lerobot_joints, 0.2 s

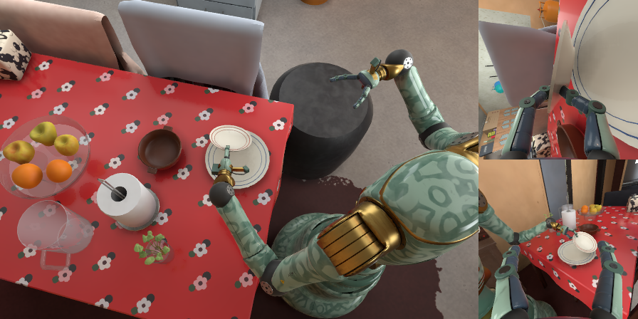R joints 24 32 -1 118 114 -76 49, 350 -86 264, 4 100 -7, 100 -5 -9, 83, tips 0 -50 96, 0 49 97. L joints 4 27 10 109 70 -55 -42, 439 217 92, 76 -53 -38, -31 22 -92, 0, tips 0 5 93, 0 -2 96. Torso joints 332. Camera 80 382 959, 33 -19 -92, -52 -85 -1
{"right_j1.pos": 24.4, "right_j2.pos": 31.7, "right_j3.pos": -0.6, "right_j4.pos": 118.2, "right_j5.pos": 113.6, "right_j6.pos": -76.2, "right_j7.pos": 49.1, "right_grip.pos": 100, "right_thumb_x.pos": 0.0, "right_thumb_y.pos": -49.5, "right_thumb_z.pos": 96.4, "right_index_x.pos": 0.0, "right_index_y.pos": 49.0, "right_index_z.pos": 96.9, "left_j1.pos": 3.7, "left_j2.pos": 26.8, "left_j3.pos": 10.5, "left_j4.pos": 109.2, "left_j5.pos": 69.8, "left_j6.pos": -54.6, "left_j7.pos": -42.4, "left_grip.pos": 0, "left_thumb_x.pos": 0.0, "left_thumb_y.pos": 4.6, "left_thumb_z.pos": 92.9, "left_index_x.pos": 0.0, "left_index_y.pos": -2.1, "left_index_z.pos": 95.6, "t1.pos": 332.4}

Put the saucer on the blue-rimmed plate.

{"right_j1.pos": 24.5, "right_j2.pos": 31.7, "right_j3.pos": -0.6, "right_j4.pos": 118.2, "right_j5.pos": 113.6, "right_j6.pos": -76.2, "right_j7.pos": 49.1, "right_grip.pos": 100, "right_thumb_x.pos": 0.0, "right_thumb_y.pos": -49.5, "right_thumb_z.pos": 96.5, "right_index_x.pos": 0.0, "right_index_y.pos": 49.0, "right_index_z.pos": 96.9, "left_j1.pos": -1.3, "left_j2.pos": 30.0, "left_j3.pos": 12.1, "left_j4.pos": 110.8, "left_j5.pos": 76.9, "left_j6.pos": -57.8, "left_j7.pos": -47.7, "left_grip.pos": 0, "left_thumb_x.pos": 0.0, "left_thumb_y.pos": -15.4, "left_thumb_z.pos": 78.9, "left_index_x.pos": 0.0, "left_index_y.pos": 30.9, "left_index_z.pos": 52.6, "t1.pos": 332.5}
